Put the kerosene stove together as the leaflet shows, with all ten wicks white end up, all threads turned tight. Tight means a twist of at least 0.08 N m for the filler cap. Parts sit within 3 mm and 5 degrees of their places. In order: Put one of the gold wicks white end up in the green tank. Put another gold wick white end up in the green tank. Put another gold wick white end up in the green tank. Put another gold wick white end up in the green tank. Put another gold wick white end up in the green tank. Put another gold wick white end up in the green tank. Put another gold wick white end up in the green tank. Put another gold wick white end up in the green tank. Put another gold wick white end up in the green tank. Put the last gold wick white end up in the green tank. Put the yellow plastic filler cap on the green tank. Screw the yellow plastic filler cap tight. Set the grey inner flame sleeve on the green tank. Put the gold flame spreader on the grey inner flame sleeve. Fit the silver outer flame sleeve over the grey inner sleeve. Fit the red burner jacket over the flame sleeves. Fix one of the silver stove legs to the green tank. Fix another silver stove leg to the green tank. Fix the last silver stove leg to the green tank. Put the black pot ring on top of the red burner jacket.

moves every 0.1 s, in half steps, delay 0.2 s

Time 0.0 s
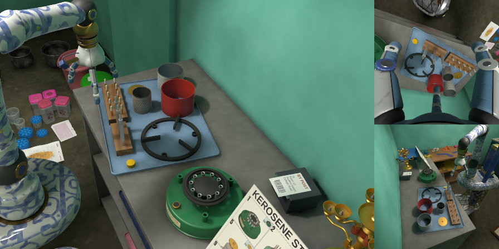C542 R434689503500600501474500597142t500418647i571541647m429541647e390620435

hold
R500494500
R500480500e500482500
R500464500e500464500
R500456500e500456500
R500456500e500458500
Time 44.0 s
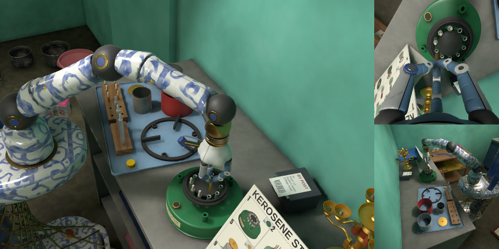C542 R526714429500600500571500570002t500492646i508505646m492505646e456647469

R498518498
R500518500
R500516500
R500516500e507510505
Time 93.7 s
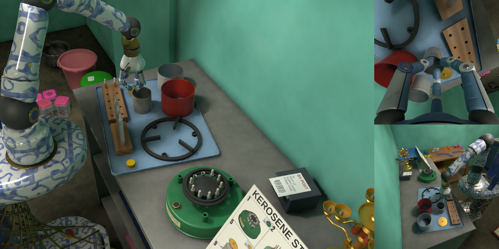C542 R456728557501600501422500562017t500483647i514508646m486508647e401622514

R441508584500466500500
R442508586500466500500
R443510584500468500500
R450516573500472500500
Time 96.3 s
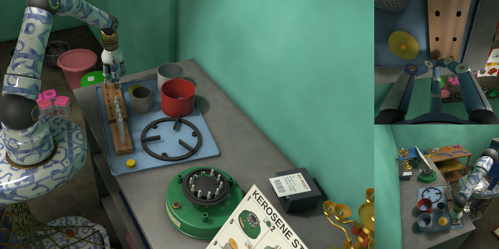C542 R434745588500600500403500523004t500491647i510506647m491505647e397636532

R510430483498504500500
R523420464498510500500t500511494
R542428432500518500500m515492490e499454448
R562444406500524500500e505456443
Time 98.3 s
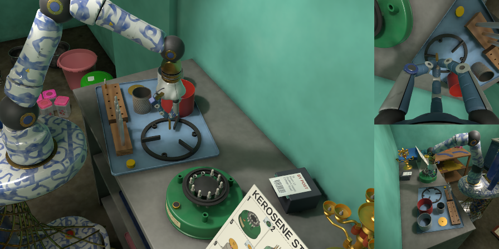C542 R500711488499600501462499593001t500493645i510505646m492504646e424622496

R572486387500530498500e575544467
R570486387500530500500e577550459
R563496402500526500500e566550456
R549508423500520498500i482492489m517494491
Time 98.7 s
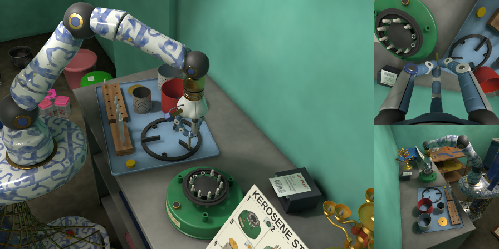C542 R516707463499600500485499599001t500493645i510505646m492504646e440631488

R528518457498512498500
R511524485
R502518498500502498500
R500508500
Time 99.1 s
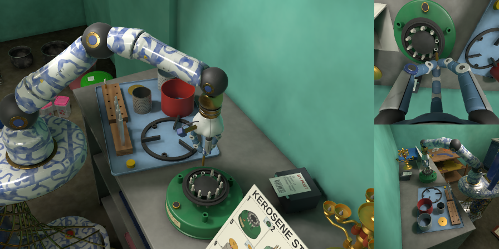C542 R523711452499600500495500600001t500493645i510505646m492504646e449638482

Rt500509495i482493489m517495490
hold
hold
hold
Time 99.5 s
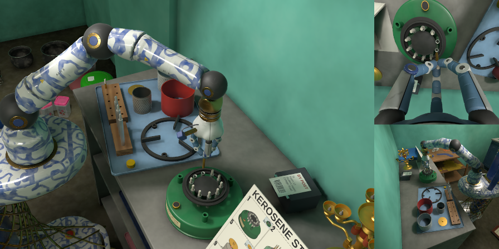C542 R523712452500600500495500600001t500493645i510505646m492504646e449638482

R500508498502500500500
R500516498506500499500
R502516498506500499500
R502514498506500499500
R500516498
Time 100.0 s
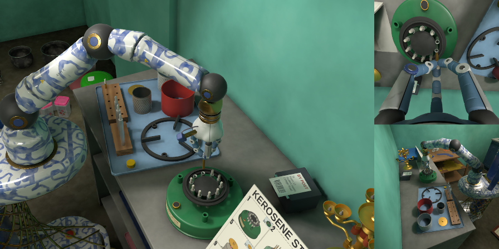C542 R523714452500600503495497600001t500493645i510505646m493504646e449639481

R500520498
R500518500m518496489
R500516502
R500520500
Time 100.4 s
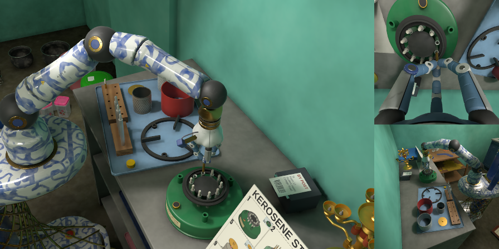C542 R523718451500600505495495600001t500493645i510505646m493504646e450640481

R500528500
R500536500
R500542500t500508496i481493488m517495490
R498538500
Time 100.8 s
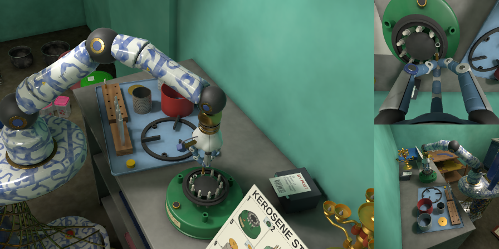C542 R523723451500600505495495600001t500493645i510505646m493504646e452642481

R500528500t500506497i485494492m513496493e509512505
R500516500t500502499i495498498m505499498e507510505
Rt500499500i501500500m500501500
R500502500i501501500m499501500
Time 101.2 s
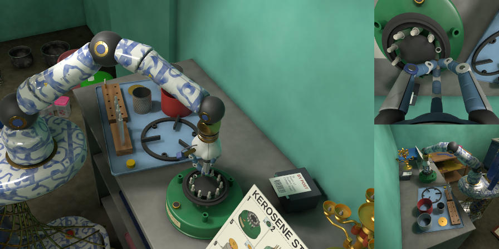C542 R523731451500600505495495600002t500493646i510505646m493504646e453644481

Rt500498499i501501499m499501499
Rt500498499i501501499m498501499
Rt500494500i504503500m496503500
Rt500494501m495503501
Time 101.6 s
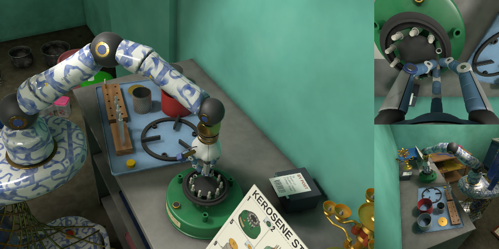C542 R523731451500600505495495600006t500491645i512506646m491505646e453644482

Rt500495501i502502500
R500490500
R498474500i499500500
R496462502
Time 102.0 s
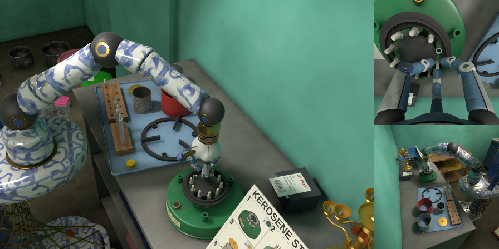C542 R523731451500600505495495600016t500485646i515509646m486508646e453644482

R495454507
R486458521t500499500
R468470545500498500500
R452482565e454460544
